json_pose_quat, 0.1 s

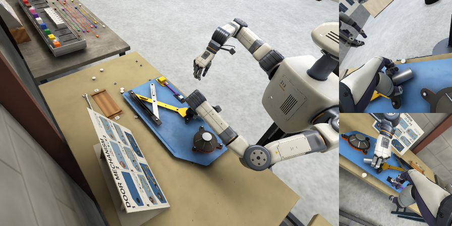R 420 -300 164, 0 0 -100, 91 42 0, 26, tips 14 26 124, 24 67 125, 6 67 125, -10 40 66, -21 39 60. L 494 -126 61, 3 -1 -100, 58 81 1, 47, tips 15 -16 124, 24 -78 125, 6 -78 125, -10 -41 62, -22 -40 57. Base. Camera 838 439 826, -20 -60 -77, -97 25 6
{"right": {"position": [0.420, -0.300, 0.164], "rotation": [0.002, -0.540, -0.841, 0.000], "gripper": 0.026, "thumb": [0.014, 0.026, 0.124], "index": [0.024, 0.067, 0.125], "middle": [0.006, 0.067, 0.125], "ring": [-0.010, 0.040, 0.066], "little": [-0.021, 0.039, 0.060]}, "left": {"position": [0.494, -0.126, 0.061], "rotation": [0.016, 0.307, 0.951, 0.002], "gripper": 0.047, "thumb": [0.015, -0.016, 0.124], "index": [0.024, -0.078, 0.125], "middle": [0.006, -0.078, 0.125], "ring": [-0.010, -0.041, 0.062], "little": [-0.022, -0.040, 0.057]}, "base": [0.000, 0.000, 0.000]}

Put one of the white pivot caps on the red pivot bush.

{"right": {"gripper": 0.027, "thumb": [0.014, 0.025, 0.124], "index": [0.024, 0.068, 0.126]}, "left": {"gripper": 0.046, "ring": [-0.010, -0.041, 0.065], "little": [-0.022, -0.040, 0.059]}}
